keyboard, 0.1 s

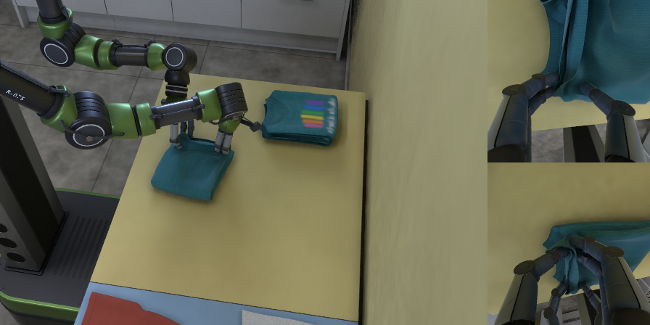R -53 1195 1036, -18 98 -8, -26 -13 -96, 0, tips 0 -6 141, 12 9 144, -12 9 144. L -170 1196 1068, 7 99 -11, -28 -8 -96, 33, tips 0 26 146, 12 -24 146, -12 -24 147. Base. Camera 1994, 0 77 63, 100 0 0

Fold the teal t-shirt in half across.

R> d1 r1 w2 z42 thumb 0 -3 -1 index 0 2 -1 middle 0 2 -1 L> w3 z13 thumb 0 -4 0 index 0 2 0 middle 0 3 0
